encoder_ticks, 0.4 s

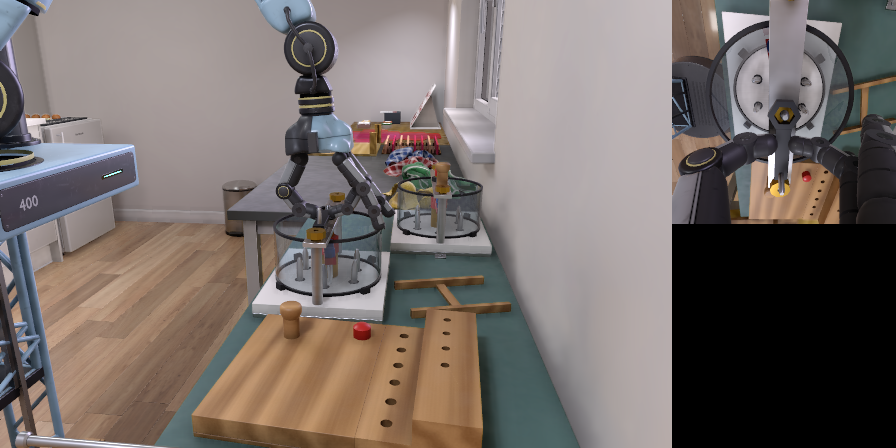R joints -42 26 -24 126 17 28 4, 550 182 150, 6 -2 -100, 100 4 6, 12, tips 0 -20 158, 30 108 170, 0 15 160, -30 94 176. Torso joints 528. Camera 731 -689 406, -18 94 -29, 98 18 -1
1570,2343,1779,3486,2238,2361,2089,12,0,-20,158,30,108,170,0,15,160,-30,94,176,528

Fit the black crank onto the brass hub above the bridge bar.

1575,2350,1785,3486,2243,2354,2086,0,0,-19,157,30,108,170,0,12,158,-30,94,176,528
